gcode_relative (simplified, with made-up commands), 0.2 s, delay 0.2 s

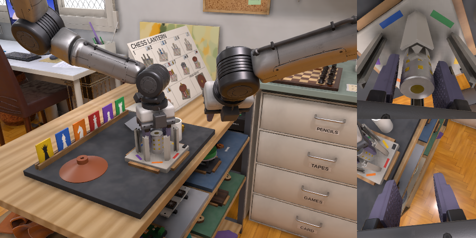R 302 -69 208, 50 46 -74, 68 -73 0, 44. L 295 130 73, 0 0 -100, 86 -51 0, 44. Base. Camera -287 -407 513, 71 56 -43, 61 -79 -2

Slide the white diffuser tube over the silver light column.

T2 G91 G1 X0.6 Y0.7 Z22.5
